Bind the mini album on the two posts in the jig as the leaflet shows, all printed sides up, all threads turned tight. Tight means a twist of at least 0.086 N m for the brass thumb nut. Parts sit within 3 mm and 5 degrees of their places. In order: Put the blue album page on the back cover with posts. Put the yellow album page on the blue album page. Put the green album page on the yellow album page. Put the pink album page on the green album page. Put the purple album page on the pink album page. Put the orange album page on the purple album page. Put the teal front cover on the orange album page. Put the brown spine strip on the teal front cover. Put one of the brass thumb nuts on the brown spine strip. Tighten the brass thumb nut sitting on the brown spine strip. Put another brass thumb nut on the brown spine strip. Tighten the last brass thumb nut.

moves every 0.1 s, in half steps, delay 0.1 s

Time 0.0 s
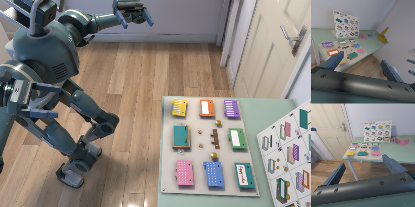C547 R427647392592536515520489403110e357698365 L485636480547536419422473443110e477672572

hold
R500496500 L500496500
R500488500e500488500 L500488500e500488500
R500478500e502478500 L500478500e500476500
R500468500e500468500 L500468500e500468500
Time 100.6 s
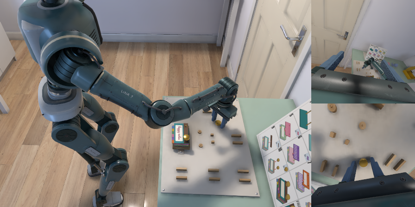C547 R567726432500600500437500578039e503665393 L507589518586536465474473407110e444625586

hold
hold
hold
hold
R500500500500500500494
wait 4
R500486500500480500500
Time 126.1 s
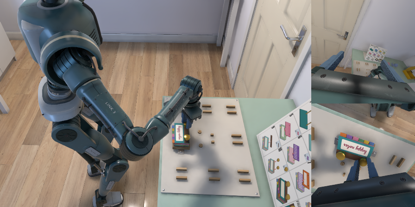C547 R531715422500600499468501595023e486662362 L507589518586536465474473407110e444625586

R499504498502602500500e494508501
R500502498500602500500
R500502498500602502500
R500502498501602502500
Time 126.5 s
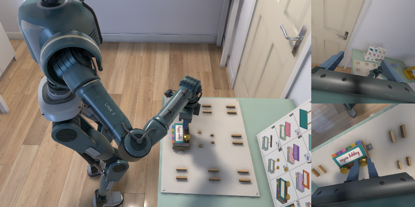C547 R531715422500600500545500589023e485665362 L507589518586536465474473407110e444625586

R500502498500600502500
R500502498500600502500
R500502498500600502500
R500504498498602501500
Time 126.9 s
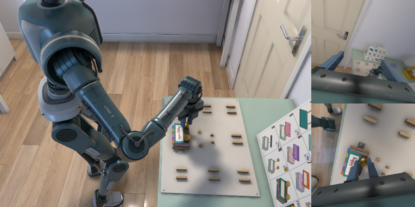C547 R531715422500600501590500543023e483668364 L507589518586536465474473407110e444625586

R499504498498596501500e494514507
R500502498500560502500
R500502500500522500500
R500502500500504500500
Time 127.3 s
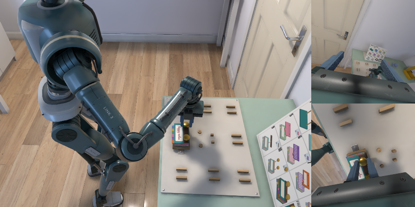C547 R531715422500600500599500488023e482671365 L507589518586536465474473407110e444625586

hold
R500502500500500500511
hold
hold
